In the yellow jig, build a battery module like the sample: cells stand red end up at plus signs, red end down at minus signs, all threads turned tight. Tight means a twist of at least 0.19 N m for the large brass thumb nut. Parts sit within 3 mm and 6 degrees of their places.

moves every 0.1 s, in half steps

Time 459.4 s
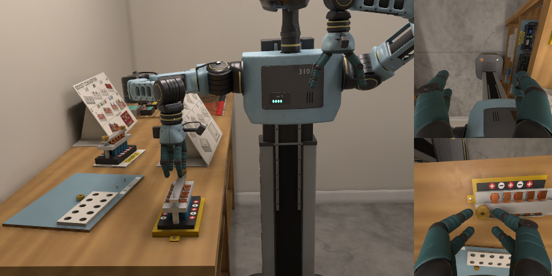C516 R472604537500600500499500400032t519476631i519524631m481524631r481476631e440557607 L586551550500600500400500510112t519566631i519434631m481434631r481566631e659513563

R503498488500410500500
hold
R502498500
hold
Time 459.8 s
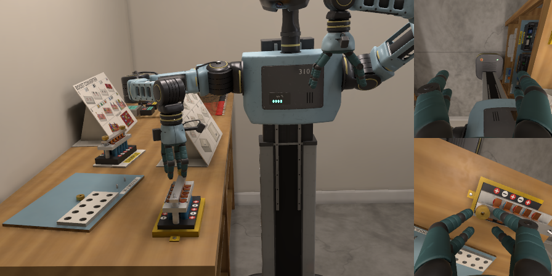C516 R472604536500600500527500404032t519476631i519524631m481524631r481476631e440557605 L586551550500600500400500510112t519566631i519434631m481434631r481566631e659513563

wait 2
R502500502t500504500i500494500m500495500r500506500
hold
R502500502t500504500i500494500m500495500
R502500502500506500500t500504500i500496500m500496500r500504500
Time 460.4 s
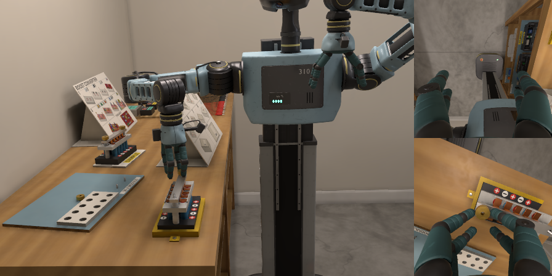C516 R472604536500600500527500404024t519479631i519519631m481519631r481481631e440557605 L586551550500600500400500510112t519566631i519434631m481434631r481566631e659513563

R501500508500536500500t500501500i500497499m500497499r500503499
R501500514500574500500t500506498i500488496m500489496r500511496
R502498520500612500500t500512495i500480491m500481492r500519492
R505498525500638500500t500515494i500477489m500479490r500521490
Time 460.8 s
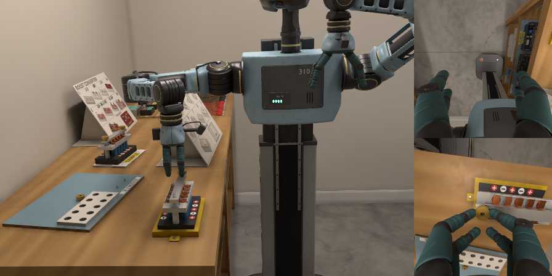C516 R472605537500600500496500400018t518482630i519517631m481509628r481491628e440557607 L586551550500600500400500510112t519566631i519434631m481434631r481566631e659513563

R511498525500654500500t500513495i500478490m500486493r500514493
R516498524500660500500t500514495m500490495r500511495
R522498520500662500500t500513496i500479491m500491496r500510496
R524498517500662500500t500512496i500480492m500492497r500509496
